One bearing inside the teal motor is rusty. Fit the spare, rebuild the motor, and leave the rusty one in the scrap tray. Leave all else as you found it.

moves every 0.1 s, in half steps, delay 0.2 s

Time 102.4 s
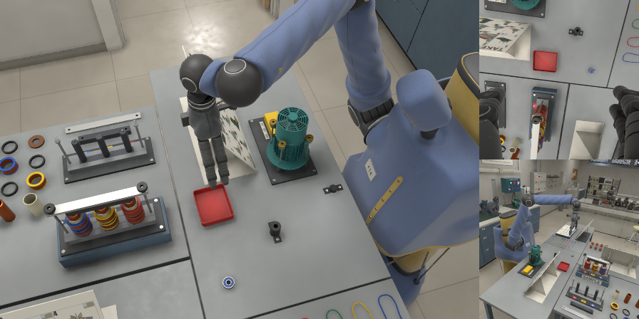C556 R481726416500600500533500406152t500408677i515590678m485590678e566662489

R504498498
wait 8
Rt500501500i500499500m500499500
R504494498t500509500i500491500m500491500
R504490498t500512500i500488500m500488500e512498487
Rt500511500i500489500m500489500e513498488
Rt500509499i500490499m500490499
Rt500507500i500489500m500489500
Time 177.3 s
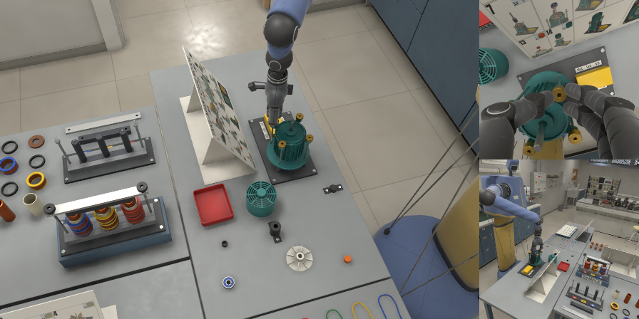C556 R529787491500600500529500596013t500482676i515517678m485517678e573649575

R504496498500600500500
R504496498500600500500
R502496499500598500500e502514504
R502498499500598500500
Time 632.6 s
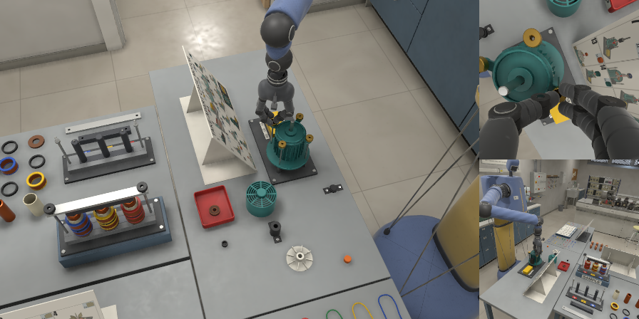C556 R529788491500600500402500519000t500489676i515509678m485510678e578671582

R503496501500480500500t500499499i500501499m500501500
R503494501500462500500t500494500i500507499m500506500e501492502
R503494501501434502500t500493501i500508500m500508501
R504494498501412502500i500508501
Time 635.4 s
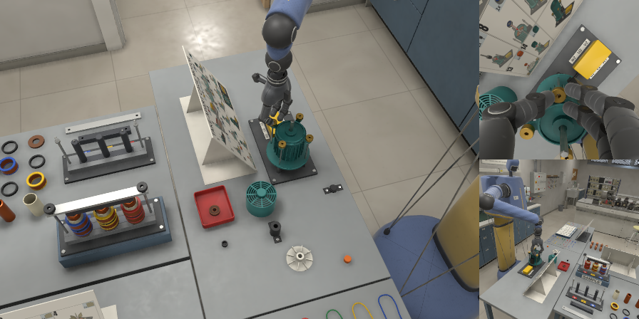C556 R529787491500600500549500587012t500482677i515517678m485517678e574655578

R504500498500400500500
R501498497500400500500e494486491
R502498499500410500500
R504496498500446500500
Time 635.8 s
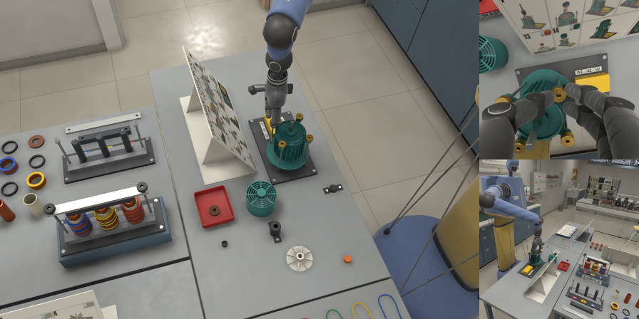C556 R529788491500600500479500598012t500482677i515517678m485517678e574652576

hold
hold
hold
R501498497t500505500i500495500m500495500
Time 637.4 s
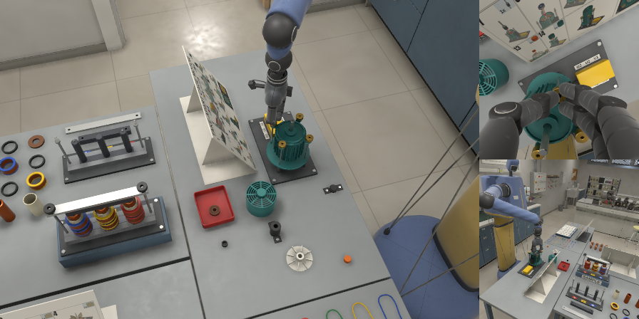C556 R529788491500600500544500590000t500489677i515509678m485510678e574656578

R502500499501602502500
R502500499500602500500e503516503
R502500499500602500500
R502500499502604499500
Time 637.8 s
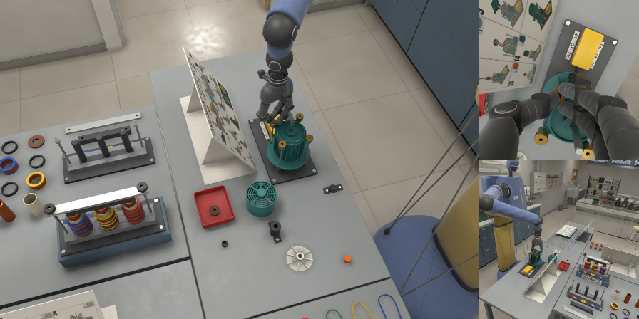C556 R529788491500600500592500538000t500489677i515509678m485510678e575658579

R502500499502602499500e499516503
R502500499502602499500
R502500499501602502500
R502500499501602502500e503518507
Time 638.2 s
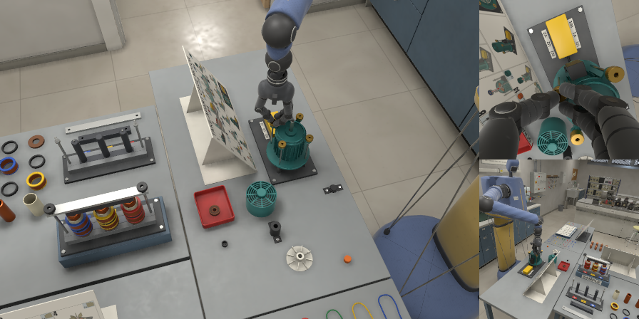C556 R529788491501600500594499466000t500489676i515509678m485511678e576661580

R502500499501602502500
R501500497500602500500e501512502
R501498497500602500500
R498498496500602500500
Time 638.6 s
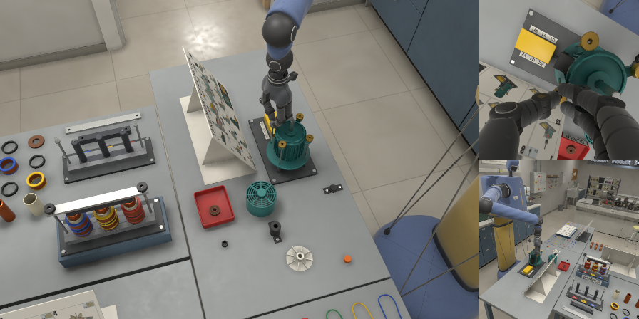C556 R529788492500600500547500412000t500491675i515506677m485513679e577664581

R498498496500602500500e500516500
R498498496500602500500
R503498497500602500500
R507498495500602500500e500512500
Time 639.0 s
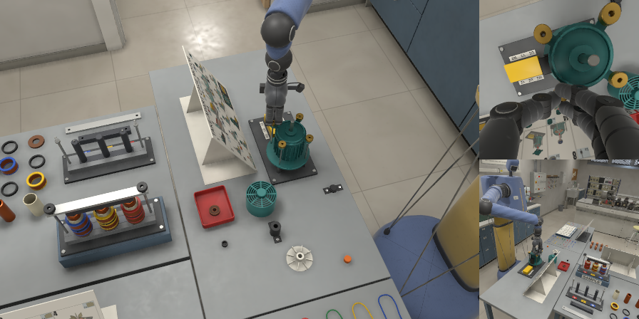C556 R528788492500600500476500403000t500492675i515503675m485509678e577666581

R506498493500602500500e499512498
R503498492500602500500e500510500
R501498493501602502500
R501498493501602502500
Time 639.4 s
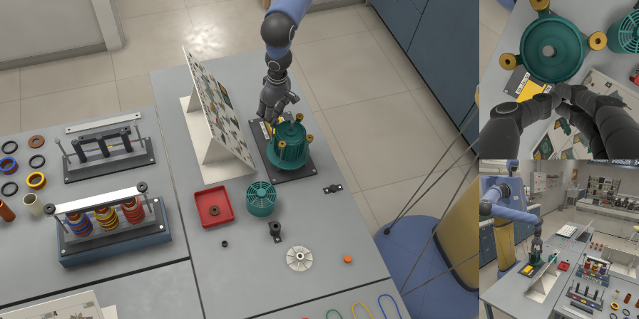C556 R529788492501600500417501444000t500492675i515503675m485504676e577668582

R500498494501602502500
R498498494498590501500e503508503
R498498494498554501500
R498498494499520503500
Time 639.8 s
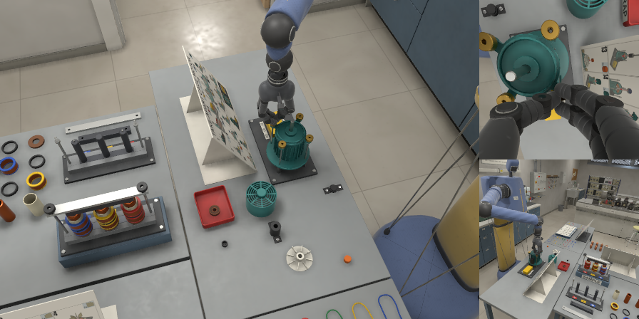C556 R529788492501600500401501510000t500491676i515503675m485504676e578671582

hold
hold
R497498497501498502500t500510495i500498499m500498498
R497498497501494502500t500502498i500505501m500504500
R498496496498486501500t500491500i500514502m500513502
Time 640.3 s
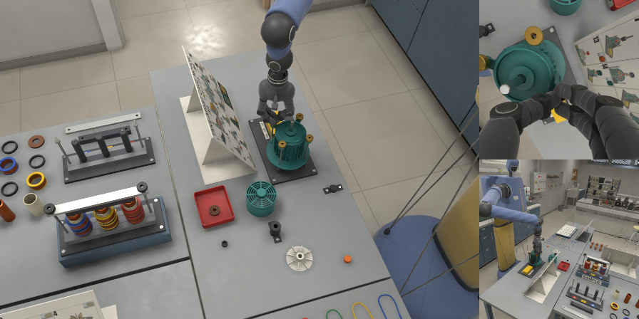C556 R529788492501600500402500519000t500491676i515503675m485504676e577671582

R498492496498472501500t500486501i500519503m500518503
R501482497501442502500t500485502i500518503m500517503
R504472498501414502500t500491501m500510501
R504460498500400500500t500497500i500504500m500503500e505478507
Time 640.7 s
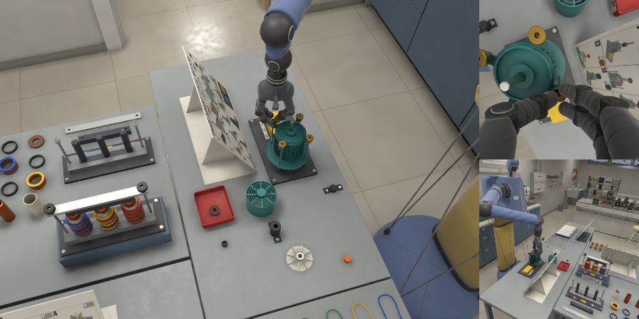C556 R528787491500600500400500504013t500481676i515516677m485517678e577670582

R504454498500398500500e506470504
R504452498500398500500e502468504
R501452497500396500500e502468504
R504468498499412498500e500462496
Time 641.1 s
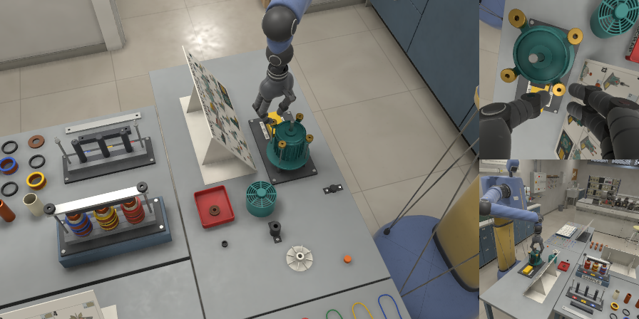C556 R529779492500600500422500437024t500476676i515523678m485523678e578663583

R501474497499428498500e494440490
R502484499502456499500e494450490
R501488497501482502500e498474496
hold
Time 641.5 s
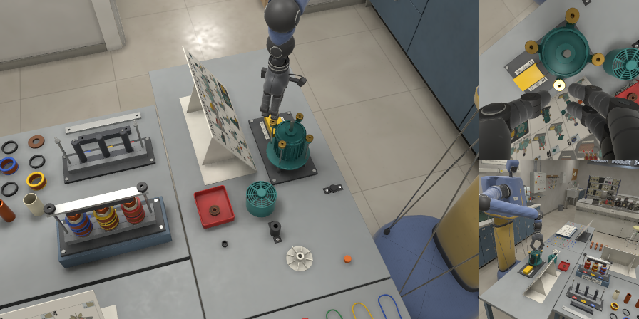C556 R528773491500600500471500404024t500476676i515523678m485523678e577653582

hold
hold
hold
Rt500498501i500502501m500502501
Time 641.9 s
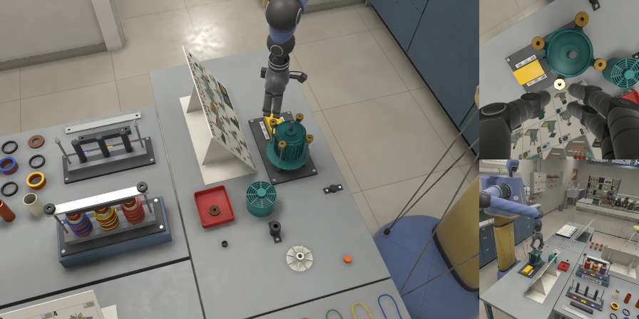C556 R529773492500600500474500403024t500476676i515523678m485523678e578653582

Rt500485505i500515504m500515504
Rt500465507i500539506m500537506
Rt500448503i500555502m500557501
Rt500446495i500552496m500553496
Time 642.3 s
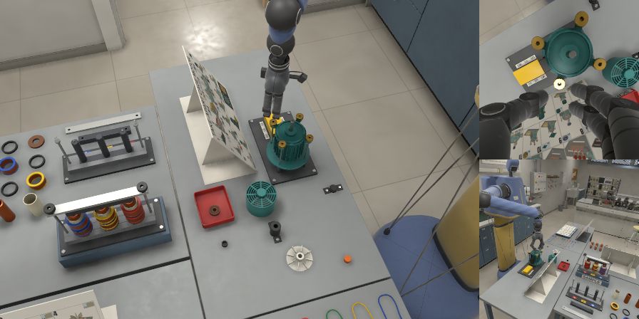C556 R529773492500600500474500403053t500462681i515537682m485537683e578653582

Rt500463493i500534494
Ri500516495
Rm500505498
hold
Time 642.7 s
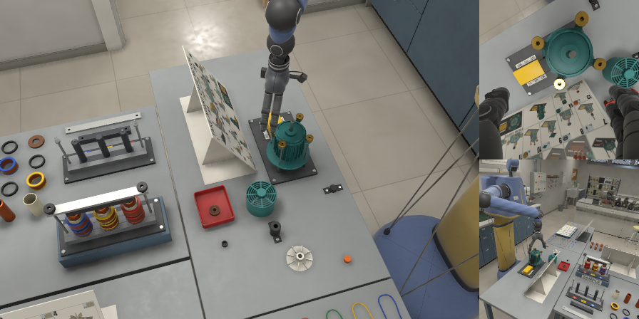C556 R529773492500600500474500403152t500409677i515589679m485588679e578653582

R504490498t500507500i500494500m500495500
R504472498t500512500i500488500m500489500
R505462491500498500500i500488500m500489500e500468496
R515470472500492500500t500509499i500490499m500490499e491460482
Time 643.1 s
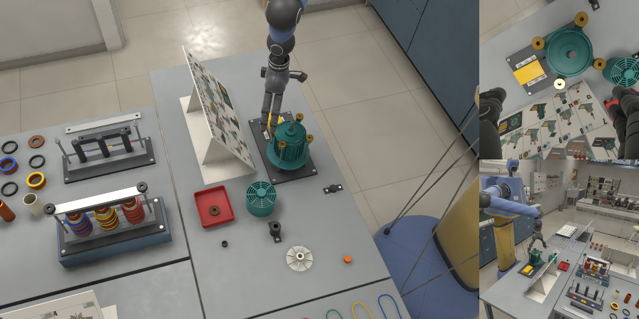C556 R529771492499600500474500403147t500414677i515583679m485584679e578652582

R522484448500486500500t500507499i500489499m500490499e478472466
R529498423502476499500t500507500i500489500m500490500
R531508405501468497500t500506500i500488500m500489500
R524516395499460498500t500507500i500487500m500488500
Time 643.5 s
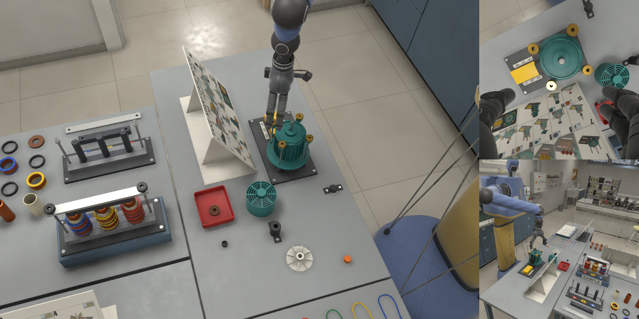C556 R532767482499600500484500401122t500425677i515569678m485571678e573646575

R517522394498456501500t500508500i500488500m500489500e449508422
R510526392498450501500t500508500i500488500m500489500e448504409
R502528393498448501500t500508500i500488499m500488500e450506404
R492532395498446501500t500509500i500488495m500488499
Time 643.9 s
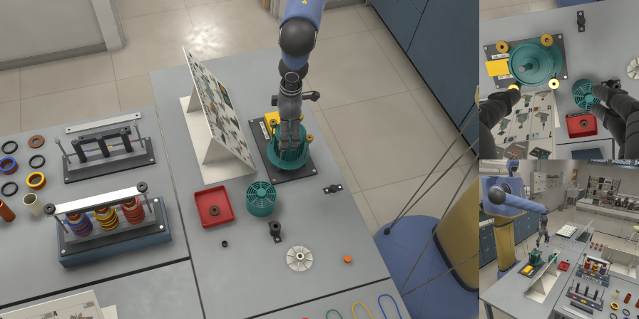C556 R536772460500600500516500401100t500434677i515555678m485558678e562646556

R481532400498444501500t500509499i500488489m500488493
R473540403497440499500t500510500i500486484m500488488
R464540407497440499500t500509500i500489487m500487484
R458544411498440501500t500512494i500489492m500489488
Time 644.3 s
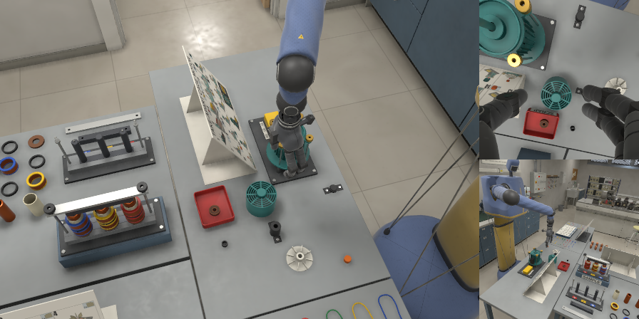C556 R532780439501600500555499416073t500444676i515538668m485541672e553649535

R451546416498440501500t500512489i500490497m500490493
R443548424498440501500t500512486i500494500m500491498
R437550431496440502500t500512487i500495500m500494499
R431552435497442503500t500510492i500497500m500495500
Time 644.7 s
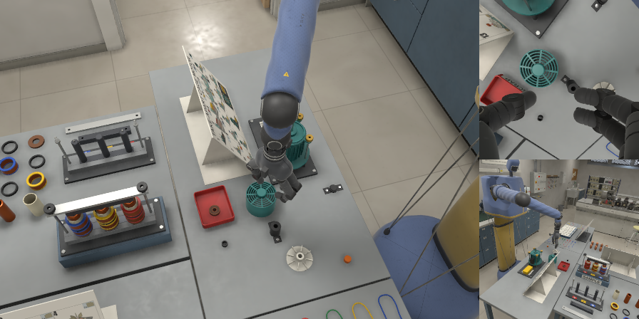C556 R521791421503600500585498448045t500460667i515526660m485528660e547654514

R430554444499446503500t500508496i500497500m500496500
R425556448499448503500t500506499m500497500
R424562456499450503500t500505500
R425566464499454503500t500503500
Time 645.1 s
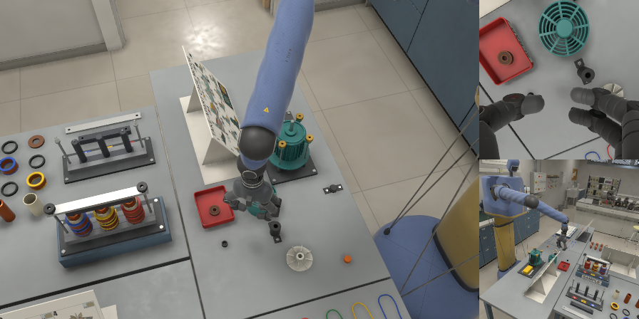C556 R506802409503600500599497486030t500471658i515523660m485523660e545661493

R429570468499458503500t500504499i500498499m500499499
R440574479499466503500t500499500i500499500m500499500e511584426
R456572488499474503500t500502499i500498499m500498499e515588446
R478562498499484503500t500501500i500501500m500500501e512574465
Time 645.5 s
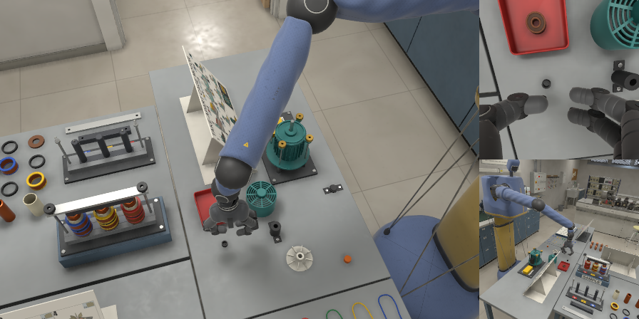C556 R491818401504600501598496517025t500475658i515522660m485522660e547673475

R493540499500492504500e508546477
Rt500501501e506520489
R503502501m500501500
hold
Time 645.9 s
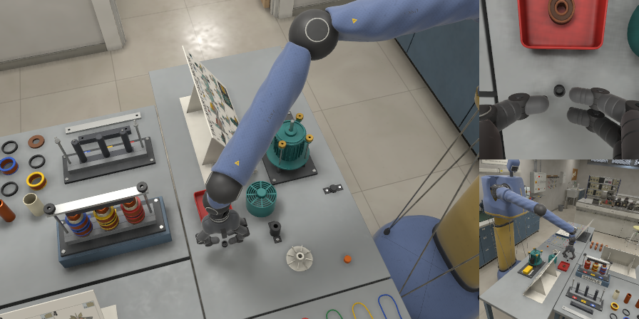C556 R488827401503600501597497525024t500475658i515522660m485522660e548682470

hold
R502496499
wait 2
R503496501
hold
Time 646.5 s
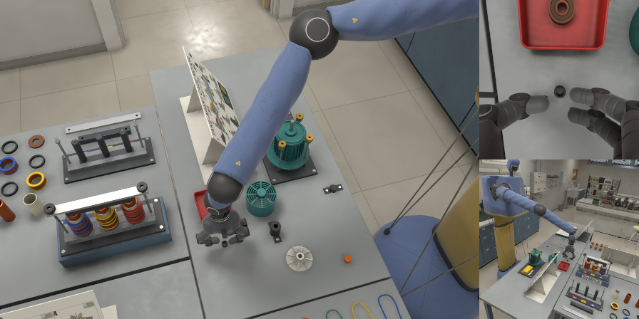C556 R488827401502600501597498525024t500476659i515522660m485523660e548682470

hold
hold
R504512498
R504526498
R506534498
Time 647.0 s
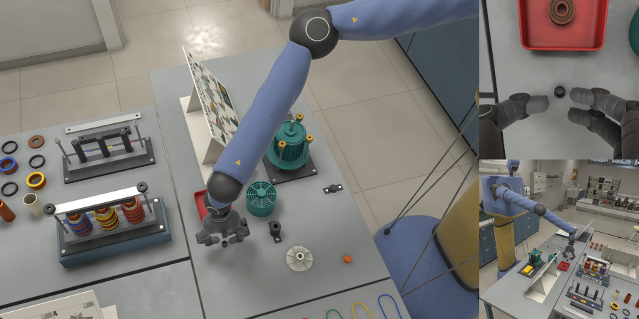C556 R487827401502600501597498525024t500476659i515522660m485523660e548682470

R502528499e509542485
R504524500e509546490
R503518501e510538492
R502510499e508526488
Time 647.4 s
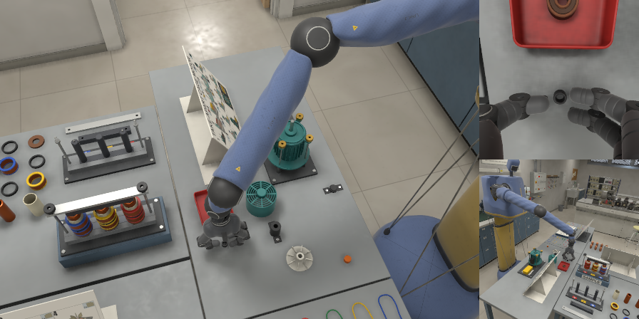C556 R488835401503600501597497525024t500476659i515522660m485523660e550689469

hold
R502496499
hold
Rt500504500i500496500m500496500
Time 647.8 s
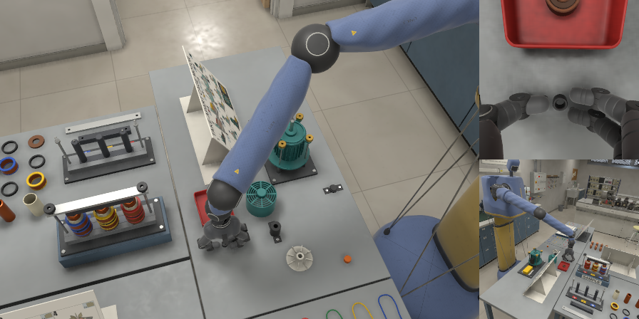C556 R488837401502600501597498525024t500476659i515522660m485523660e550691469

Rt500505500m500495500
Rt500505500i500495500m500495500
Rt500504500i500495500m500495500
Rt500503500i500495500m500495500
Rt500503500i500495500m500495500
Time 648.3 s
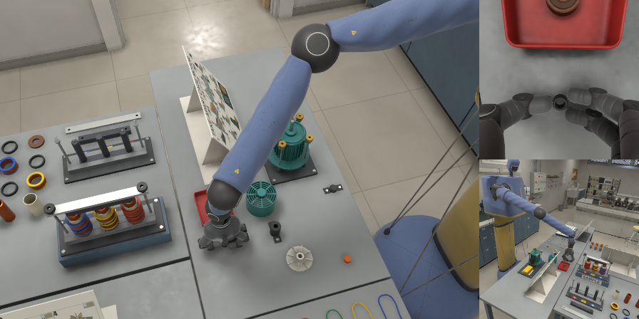C556 R488837401502600501597498525015t500481659i515518660m485518660e550691469

Rt500503500i500495500m500495500
Rt500499499i500501500m500499499
Rt500500499i500500499
hold
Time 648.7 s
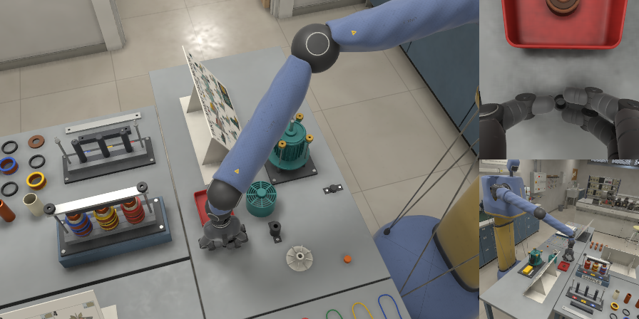C556 R488837401502600501597498525008t500483659i515514660m485513661e550691469

Rt500502499i500498499m500499499
Rm500499500
Ri500499500
hold
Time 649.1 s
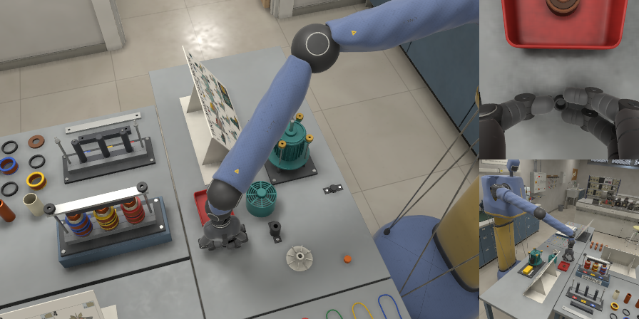C556 R488837401502600501597498525009t500482658i515514659m485514660e550691469

R502492499
R502488499i500499500
R504480498
R504474500
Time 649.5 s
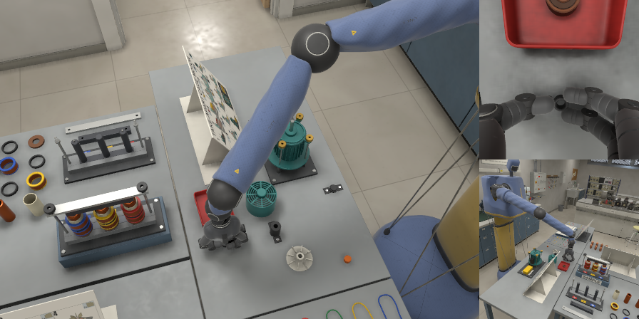C556 R488836401502600501597498525009t500483658i515514660m485514660e550691469

R504472498
R504476498
R504484498
R502490499
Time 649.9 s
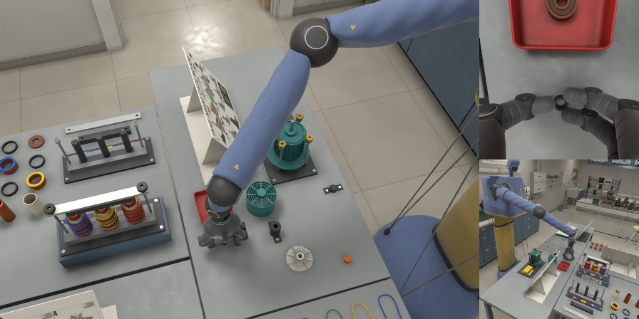C556 R488832401502600501597498525009t500483658i515514660m485514660e549687471

R502496499
hold
hold
hold
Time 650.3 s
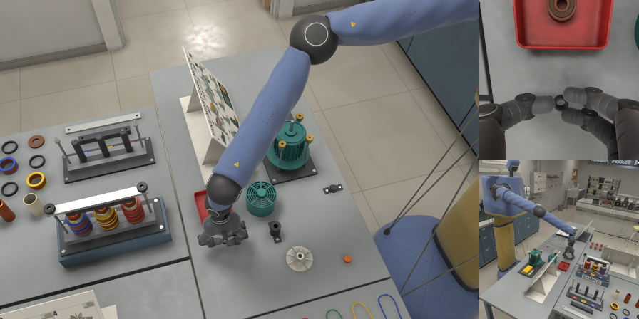C556 R488830401502600501597498525009t500483658i515514660m485514660e549687471

hold
R504498498
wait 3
R509474507
R516450517
R527432541
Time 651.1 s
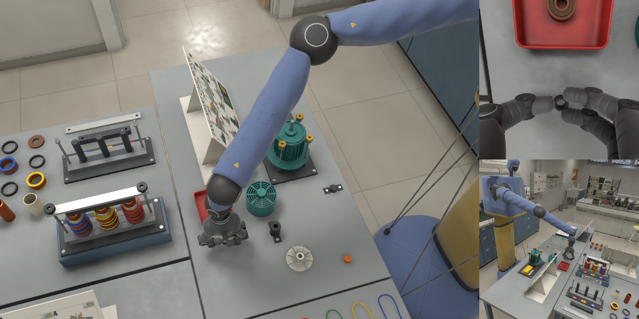C556 R489830401502600501597497525009t500483658i515514660m485514660e548686472

R543428558
R548424571
R552428574t500501500i500498499
R555432577501498497500
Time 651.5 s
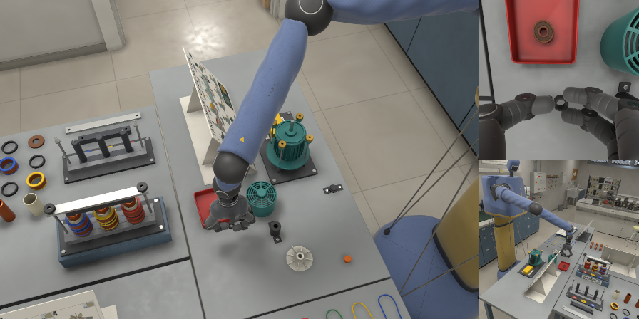C556 R495815412501600500597499525009t500483658i515514660m485514660e546673492

R557434576e505450593
R556434579e511450595
R557436581e516456597
R557440582e520462598
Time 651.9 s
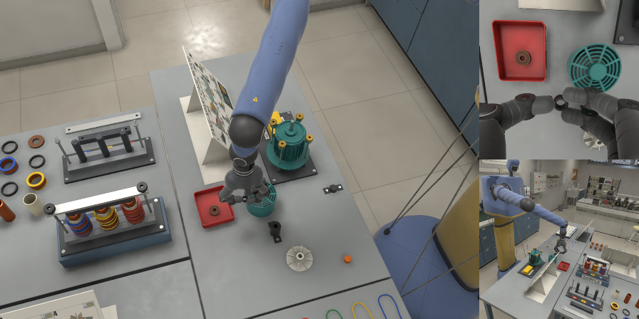C556 R506802429501600500597499526009t500482659i515514660m485514660e547661514

R557440581e524458592
R558442580
R559444582
R558444584
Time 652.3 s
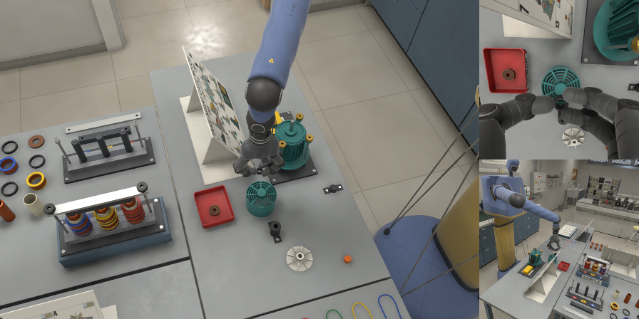C556 R518790446501600500597499526009t500482659i515514660m485514660e552652535

R561446585
R561450585
R561452585e550476592
R561458585e554480590
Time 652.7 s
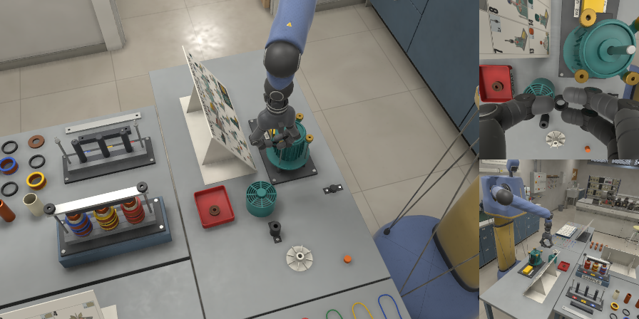C556 R530779464501600500597499526009t500482659i515514660m485514660e562647556

R558468580e554488584
R545488562
R530504542
R516520519
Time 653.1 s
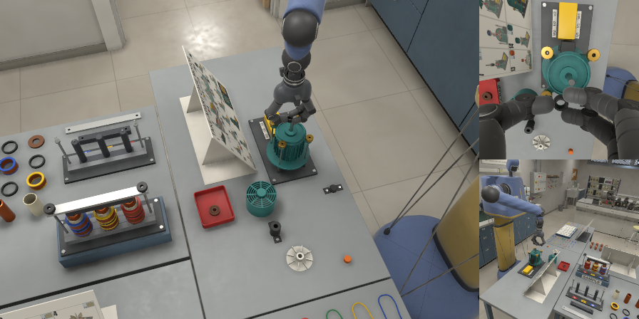C556 R541773480501600500597499526009t500482659i515514660m485514660e572643573

R507526506
R502518499
hold
hold
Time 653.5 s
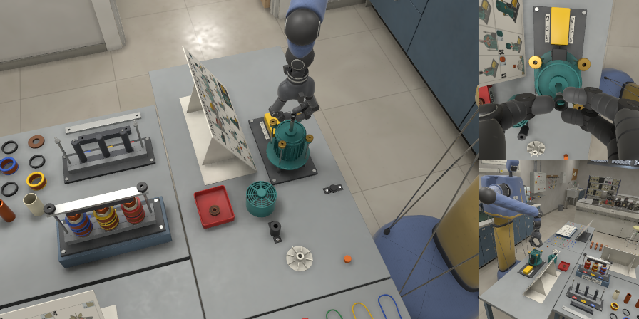C556 R543778483502600501597497526009t500482659i515514660m485514660e573646575

hold
R503506497
R502514495
R501516497
